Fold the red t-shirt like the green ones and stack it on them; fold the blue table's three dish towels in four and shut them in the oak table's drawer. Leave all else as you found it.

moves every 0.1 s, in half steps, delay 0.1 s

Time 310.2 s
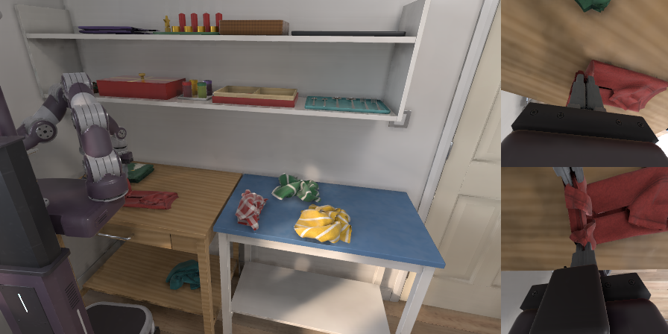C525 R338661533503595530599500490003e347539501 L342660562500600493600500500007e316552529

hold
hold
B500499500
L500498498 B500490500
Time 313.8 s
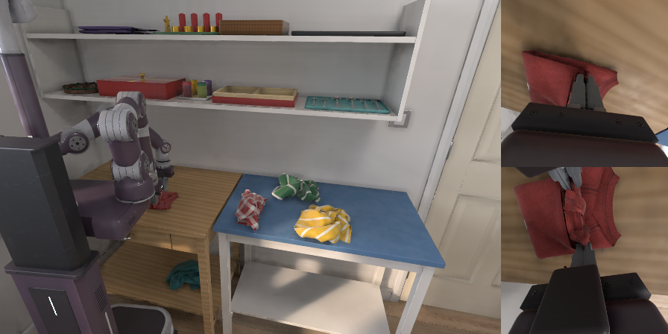C525 R389676527491594532599513490003e395553494 L392675556493600493600507494007e359572525

hold
L497498496
hold
hold
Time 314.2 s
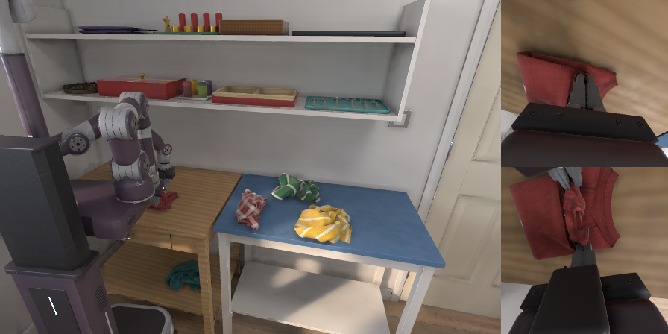C525 R389677527490594532599514490003e396554496 L393676555493600494600507494007e360573525

hold
R498498498500500502514 L498498498500500500505
R498498498500500502504
R498500498500500500505 L498498498500500500503
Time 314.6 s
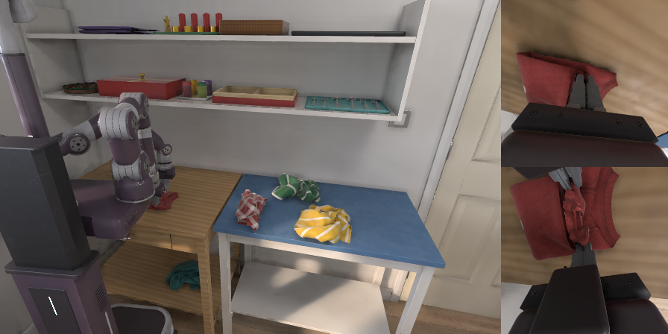C525 R389677527490594532598514490006e396554496 L393676556493600494600507494012e360573525

hold
R498498498
hold
R502498498500500498500 L502498500
R508498497499500496500 L510498498502500498500
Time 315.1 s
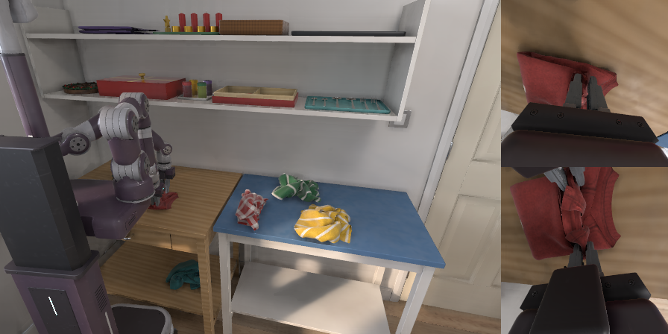C525 R389677527490594532598514490011e396554496 L393676556492599493600507494015e360573525

R518500497499500492500e505498505 L518500497503500495500
R528500495499500492500 L528500495503500495500
R535500494497500492500 L535500494501500496500
R541500493497500492500 L539500493501500496500
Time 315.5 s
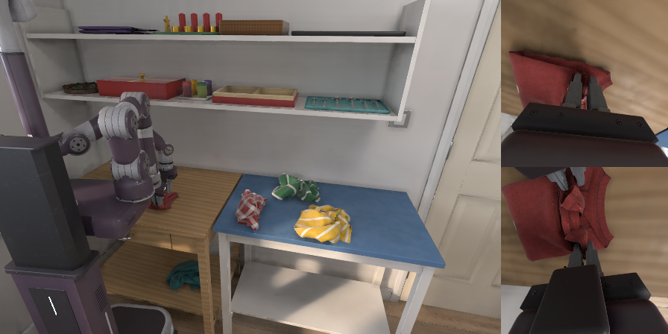C525 R393677526493595531599510490011e397554497 L397676555494600495600505494015e361574524

R542500495499500492500 L539498493501500496500
R538500496498500490500 L538498496501500496500
R532498495496500490500 L532500495501500494500
R522498496497500492500 L522500496503500493500
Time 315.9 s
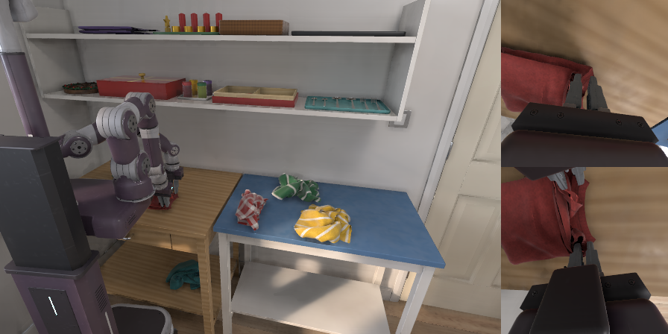C525 R402678525498596529599505490011e401554496 L405677554497600495600503494015e364578522

R512494498499500494500 L512494498
R504486499499500496500e505482542 L504486497e502502498
R500476498 L498478498
R496472501 L494472501
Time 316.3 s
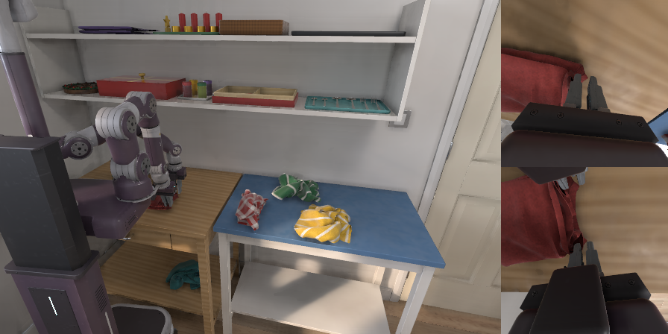C525 R405676525502596528600501490011e403552498 L409675554499600497600500494015e365579521

R496474499e496476503 L496470499e496484499
R497486496e500486512
L498494498
R498498500
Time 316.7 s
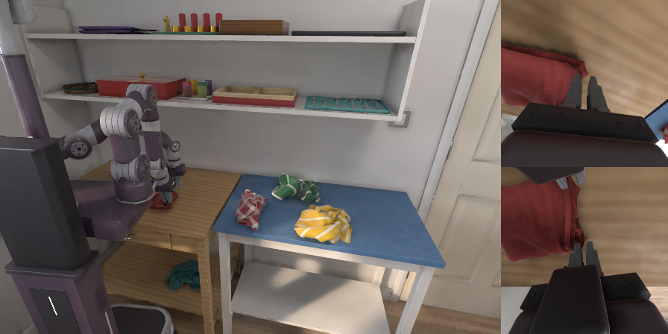C525 R405672525502596527600500490011e402547500 L408671554500600497600500494015e364576520

hold
L498498498
hold
R486498502498500500514 L486498500500502500512
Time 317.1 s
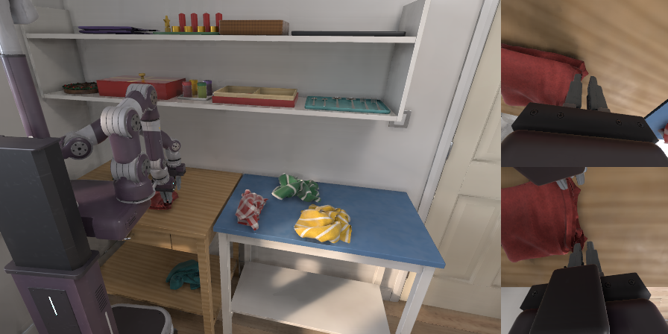C525 R405672525502596527600501490011e402547500 L408671554500600497600500494015e364576520

R464500512494500501500 L464500500
R450500517492500499526 L449500501500502500523
R452498514492500499500 L452500502500504500500
R463498510490500502513 L464502502500504500512
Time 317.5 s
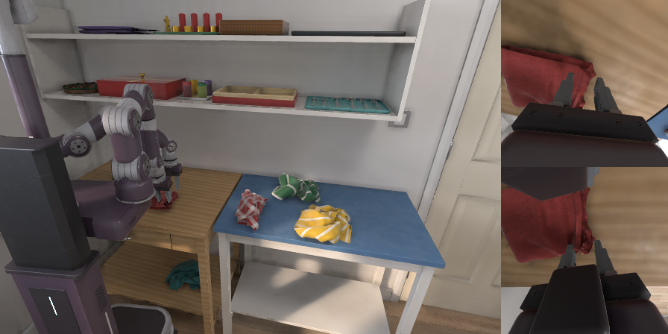C525 R399672527503597524599500490038e398547502 L402671554500600497600500492040e361571521

R475500506490500504500 L478504500
R484508503494500503500 L487510498500502500500
R494520501 L493522497
R498522498 L496522499
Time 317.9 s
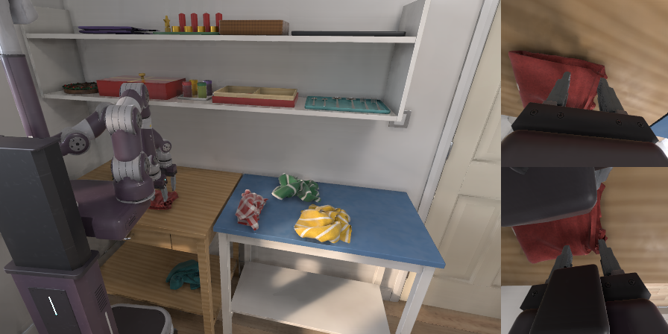C525 R394673529502598518599500490051e394548506 L397673555500600497600500490052e359569523

R498510498500500500500 L498510498
hold
hold
L500498498
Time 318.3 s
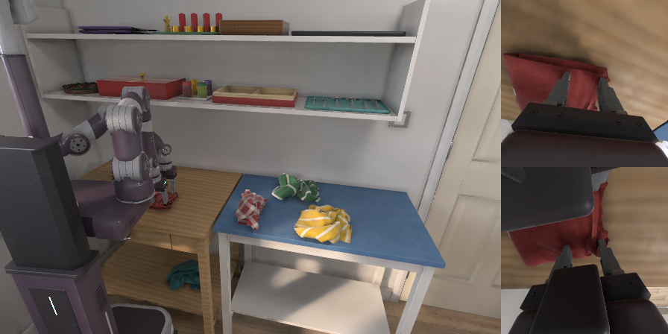C525 R394676529502598517599500490051e394550507 L397676555500600497599500490052e360571523

hold
hold
R500508500 L500506500
R500516498 L500514500
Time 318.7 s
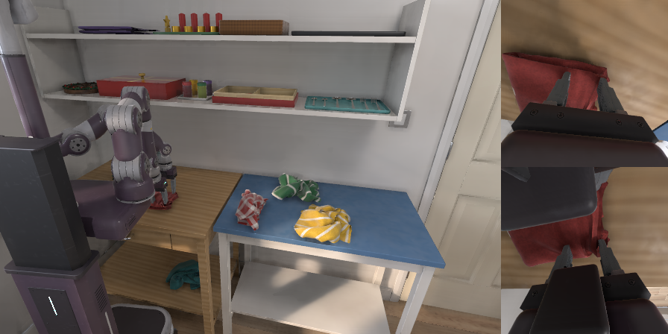C525 R394676529502598517599500490051e394550507 L397676555500600497600500490052e360571523

R500520498 L502518498
R500520498 L502516498
R500520498 L502516500
R500516498 L502516500
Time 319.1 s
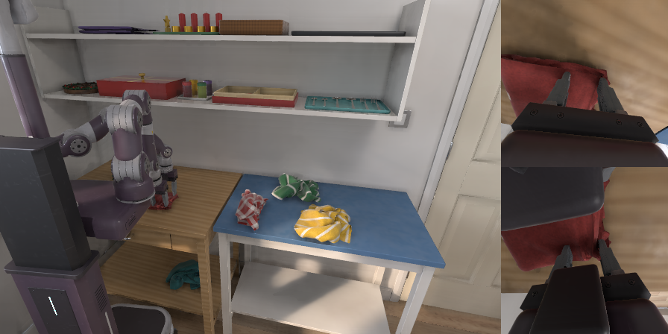C525 R394680529502598517599500490052e394554509 L397680555500600497600500490052e361574524

R500512498 L502510498
hold
hold
hold
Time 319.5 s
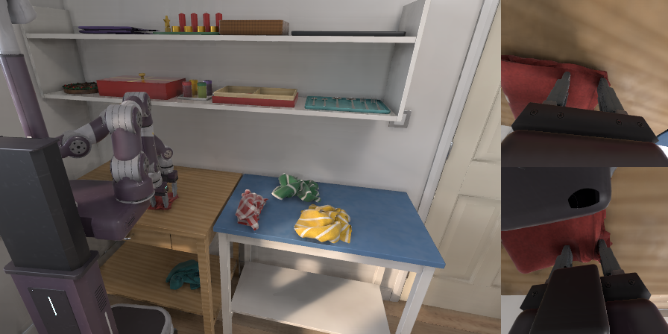C525 R394682529501598518599501490051e394556509 L398681555499600497600501490052e361576524

hold
R502508498500500498496 L500508500500500498495
R498508498 L496508501
R494508499499500496495 L494508499500500498492
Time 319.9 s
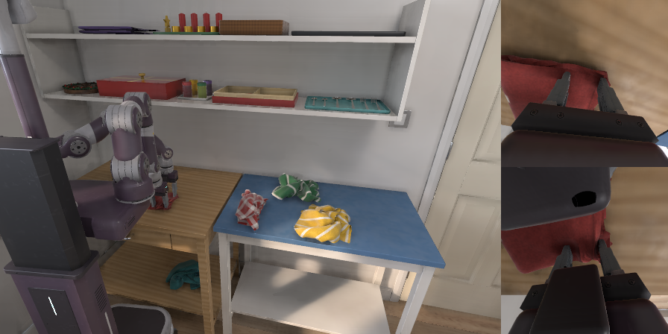C525 R394682529500598518599501490048e394556509 L398681555499600497599501490050e361576524

R492508499 L492508499
R492508499498500498495 L490508500500500498495
R491508497 L488508500
R491508497500500498496 L490508500500500498495
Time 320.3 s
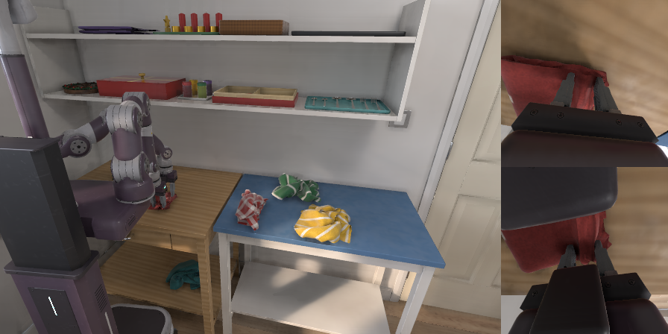C525 R392682529501598517599501490038e393556509 L396681555499600497599501490038e361575524

R490508500 L488508500
R492508499500500498495 L488508500500500500495
R491508497 L488508500
R491508497500498498495 L490508500500500498496
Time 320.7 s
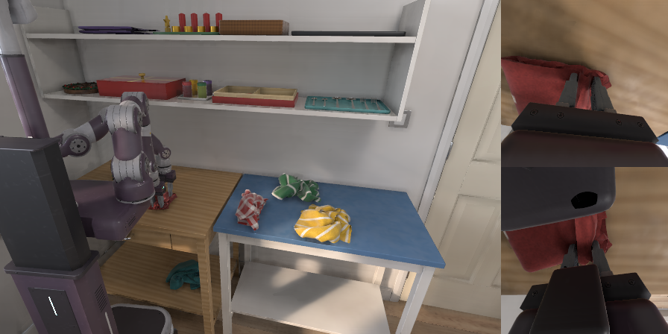C525 R391682530501598518599501490029e391556510 L395681555499600497600501490028e360574525

R492508499 L490508500
R494508499498500498494 L490508500500500500495
R494508499
R494508499500500500495 L492508499500500500495
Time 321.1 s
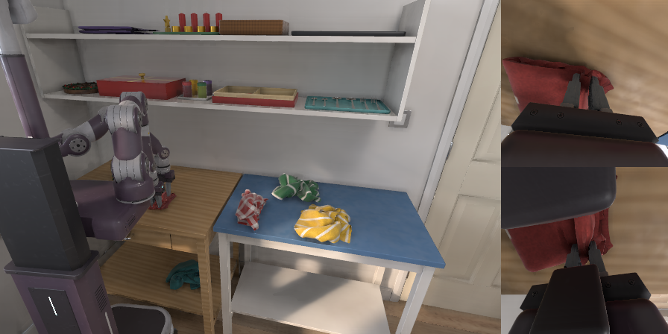C525 R389682530501598517599500490019e390556510 L393681555499600496600500490020e359574525

R493508497
R493508497500500500494 L494508499500500500494
L492508499
R496508499498500498495 L494508499500500500496
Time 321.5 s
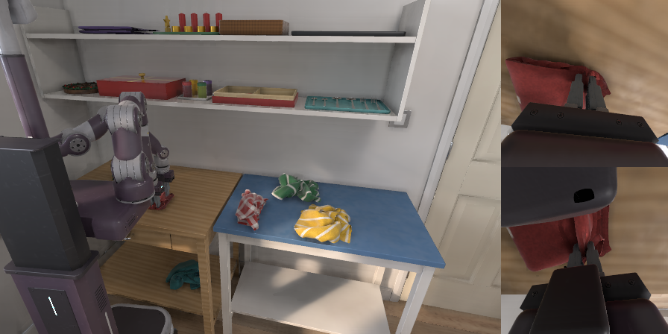C525 R389682530501598518599501490013e390556510 L393680555499600496600500490012e359573525

R496508499 L494508499
R496508499500500500495 L494508501500500500495
R496508499500500500495 L494508499500500500495
hold
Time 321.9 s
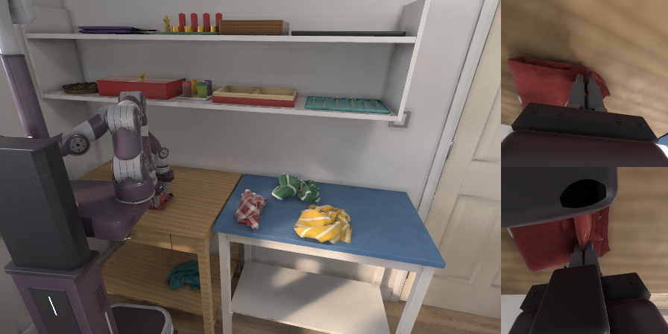C525 R388682530502598518599500490008e389556510 L392680555499600496600500490009e359573525

hold
hold
hold
R494496499 L494496499
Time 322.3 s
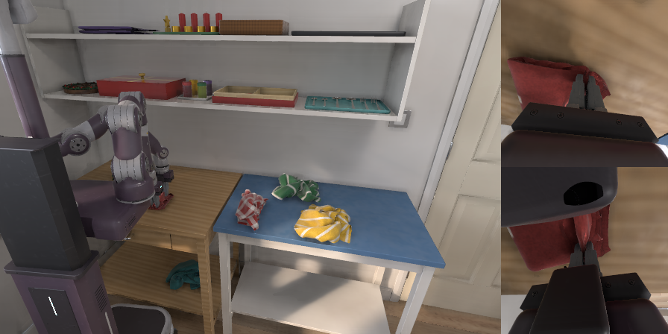C525 R388682530502598518599500490008e389556510 L392680555499600496600500490009e359573525

R492486499 L492486499
R492478499 L492480501
R493474497 L492474501
R493472497 L492472499
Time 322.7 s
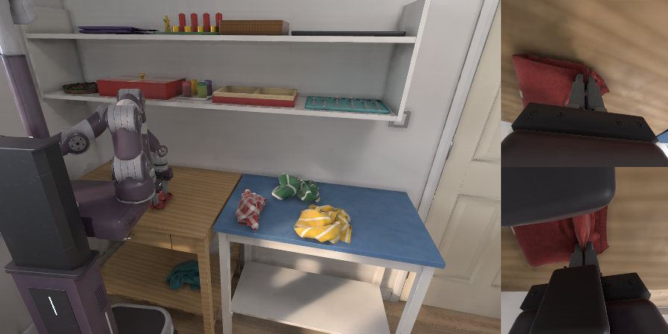C525 R387679530502598517599500490008e388553509 L391678556499600496600500490009e358571525

R494472499 L494470499
R494472499 L494472499
R494476499 L494476499
R496486499 L496486499
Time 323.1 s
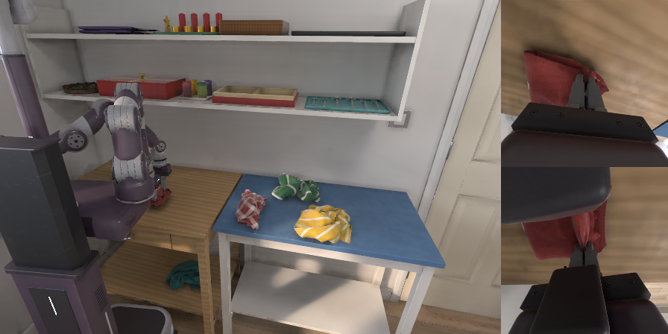C525 R386672530502598517599500490008e388547507 L390672556499600496600500490009e356566524

hold
R500498498
hold
hold
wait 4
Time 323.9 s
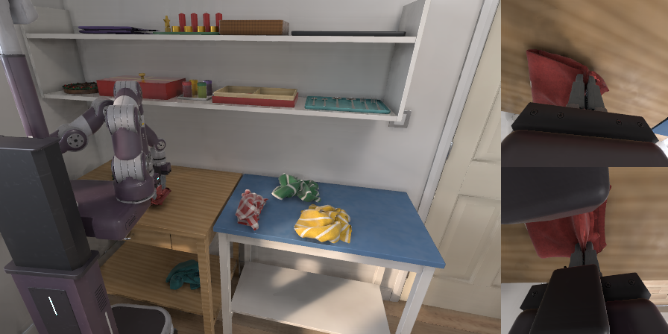C525 R386671530502598517599500490008e388546507 L390671556499600496600501490009e356565524

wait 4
R488478500497498507500 L484478501502500502500
R478458500496498511500 L470458501503500504500
R472450501497498509500 L464450500503498504500
R468452501499496504500 L464452500500496502500
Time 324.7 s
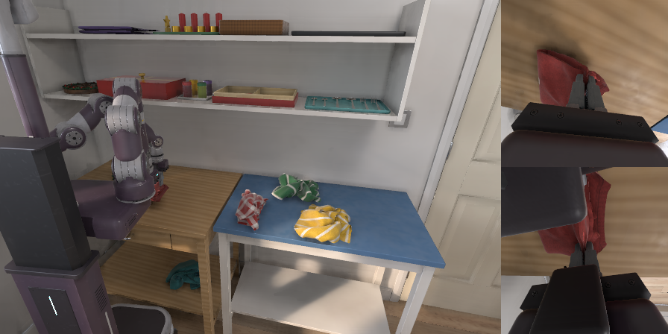C525 R383666530497599516599505491008e389542503 L386665556498600498600502490009e353560523

R464452504498494500500 L462454502500494500500
R464452504500494500500 L462454502500494500500
R464458502500494502500 L462454502498494502500
R467460500498494502500 L464456500498494502500
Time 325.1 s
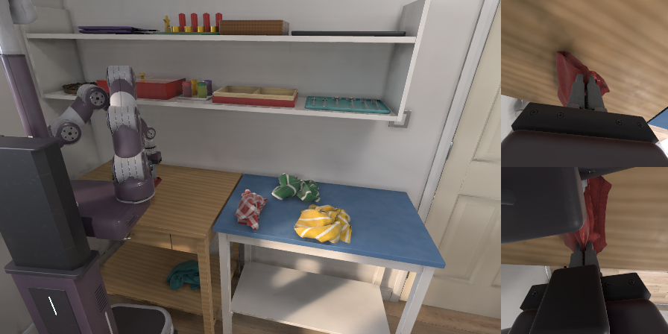C525 R376656531495599515600506495008e386533503 L378656557498600498600501494009e347551521

R471464499498494500500 L465462500500494500500
R476466502500492498500 L466468502500492500500
R479472506504488497500 L466472504502486500500
R483476507506482497500 L468476505504480499500
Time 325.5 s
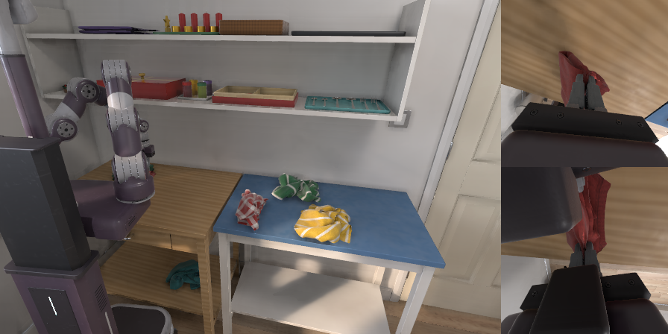C525 R371648532494599515600506500008e385528498 L371648557499600498600501500008e341545519

R487480508506478497500 L469480509504478499500
R490480512508476497500e505496483 L472480513504478497500
R491482518508476497500e507500483 L472482515504476497500e485492496
R494484521508478497500 L472482517504476497500e482486503
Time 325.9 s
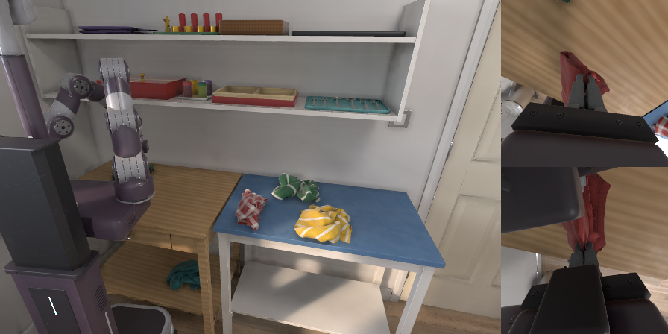C525 R369644534494598519599503517008e385526494 L365644560501600500599499516008e336541518

R494484525508478497500e506500497 L473482519504476497500e490490504
R495486527506476497500 L473486521504476499500
R497488527506476497500 L473488523504476499500
R495486529508478499500 L474488525506476497500
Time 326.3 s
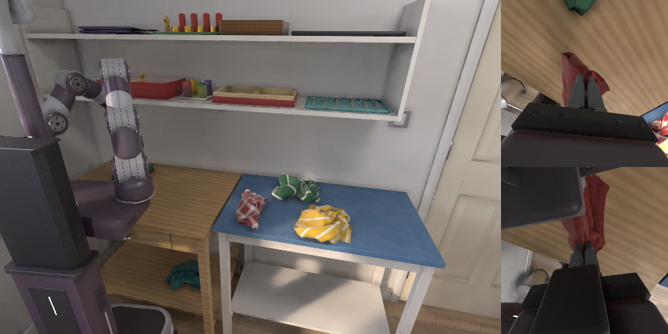C525 R367641540492597522594500534008e386526493 L359641564502600503594497533008e332538518

R493490532508478497500 L473492523506478497500
R493492532508478497500 L472494523506478497500
R491494532511478496500 L474494525510476496500
R491496532513480496500 L474496525513478494500
